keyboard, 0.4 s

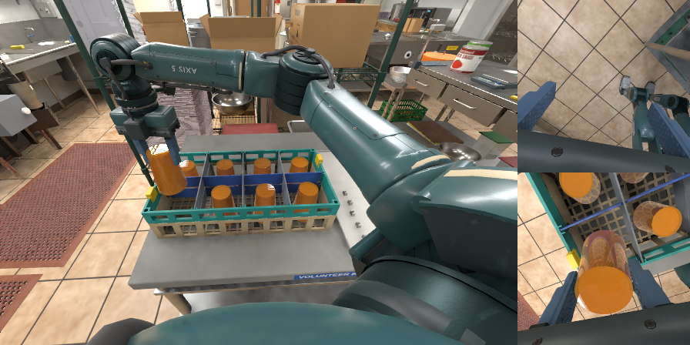R -226 285 366, 1 100 -1, 99 -1 -10, 58. L -551 263 -31, 0 100 0, 84 0 55, 110. Base. Head -33 42. Camera 519, 0 67 74, 100 0 0

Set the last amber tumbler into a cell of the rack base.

R> a1 f17 x6
